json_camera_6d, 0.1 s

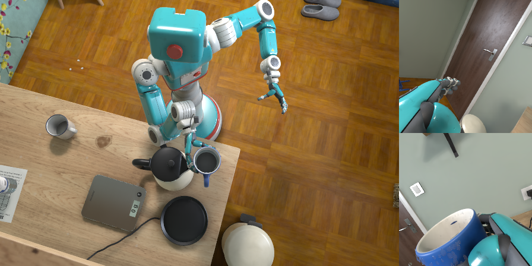R 18 79 876, 80 60 -1, -59 78 -19, 63, tips 10 -9 81, 13 73 80, 2 73 81, -9 72 80, -19 67 68. L 264 -98 1105, -50 86 -3, -86 -50 14, 63, tips 10 20 75, 13 -82 75, 2 -81 76, -9 -82 73, -19 -79 59. Camera 1187, -3 -24 -97
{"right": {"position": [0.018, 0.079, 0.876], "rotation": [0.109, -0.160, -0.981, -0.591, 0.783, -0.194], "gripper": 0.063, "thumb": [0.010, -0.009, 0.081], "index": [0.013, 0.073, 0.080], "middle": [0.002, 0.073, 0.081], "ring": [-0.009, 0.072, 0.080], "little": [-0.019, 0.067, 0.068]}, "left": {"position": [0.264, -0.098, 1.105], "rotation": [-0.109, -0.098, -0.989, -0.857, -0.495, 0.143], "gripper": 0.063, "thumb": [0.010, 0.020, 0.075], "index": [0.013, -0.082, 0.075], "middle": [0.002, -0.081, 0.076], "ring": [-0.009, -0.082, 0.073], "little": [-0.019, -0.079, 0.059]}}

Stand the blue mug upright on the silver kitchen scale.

{"right": {"position": [-0.017, 0.098, 0.859], "rotation": [0.104, -0.168, -0.980, -0.586, 0.786, -0.197], "gripper": 0.058, "thumb": [0.009, 0.025, 0.079], "index": [0.014, 0.054, 0.084], "middle": [0.003, 0.058, 0.082], "ring": [-0.008, 0.061, 0.082], "little": [-0.018, 0.064, 0.070]}, "left": {"position": [0.264, -0.098, 1.105], "rotation": [-0.109, -0.098, -0.989, -0.857, -0.495, 0.143], "gripper": 0.063, "thumb": [0.009, 0.020, 0.074], "index": [0.013, -0.081, 0.075], "middle": [0.002, -0.082, 0.076], "ring": [-0.008, -0.082, 0.073], "little": [-0.019, -0.079, 0.059]}}
